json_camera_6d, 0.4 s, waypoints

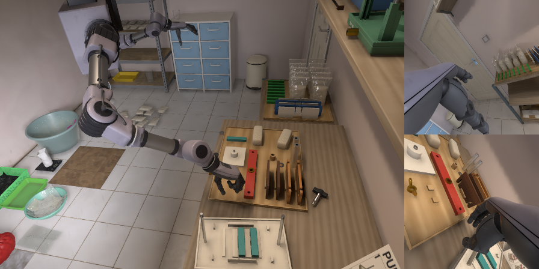R 102 206 986, 12 91 39, 96 -21 18, 34, tips 15 23 124, 23 71 125, 5 71 125, -11 40 66, -27 38 59. L -86 -601 1665, 48 61 63, -83 56 9, 96, tips 15 12 123, 26 -105 124, 5 -106 125, -16 -106 122, -40 -102 103. Base. Camera 872, -8 -79 -61
{"right": {"position": [0.102, 0.206, 0.986], "rotation": [-0.245, -0.357, 0.902, 0.962, -0.208, 0.179], "gripper": 0.034, "thumb": [0.015, 0.023, 0.124], "index": [0.023, 0.071, 0.125], "middle": [0.005, 0.071, 0.125], "ring": [-0.011, 0.040, 0.066], "little": [-0.027, 0.038, 0.059]}, "left": {"position": [-0.086, -0.601, 1.665], "rotation": [0.294, 0.563, -0.773, -0.826, 0.556, 0.090], "gripper": 0.096, "thumb": [0.015, 0.012, 0.123], "index": [0.026, -0.105, 0.124], "middle": [0.005, -0.106, 0.125], "ring": [-0.016, -0.106, 0.122], "little": [-0.040, -0.102, 0.103]}, "base": [0.000, 0.000, 0.000]}

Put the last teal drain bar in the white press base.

{"right": {"position": [0.119, 0.109, 1.116], "rotation": [-0.625, -0.209, 0.752, 0.749, -0.432, 0.502], "gripper": 0.036, "thumb": [0.015, 0.022, 0.124], "index": [0.023, 0.072, 0.125], "middle": [0.005, 0.073, 0.125], "ring": [-0.012, 0.040, 0.066], "little": [-0.027, 0.037, 0.059]}, "left": {"position": [-0.086, -0.601, 1.665], "rotation": [0.294, 0.563, -0.773, -0.826, 0.556, 0.091], "gripper": 0.096, "thumb": [0.015, 0.012, 0.123], "index": [0.026, -0.105, 0.124], "middle": [0.005, -0.106, 0.125], "ring": [-0.016, -0.106, 0.122], "little": [-0.040, -0.102, 0.103]}, "base": [0.000, 0.000, 0.000]}
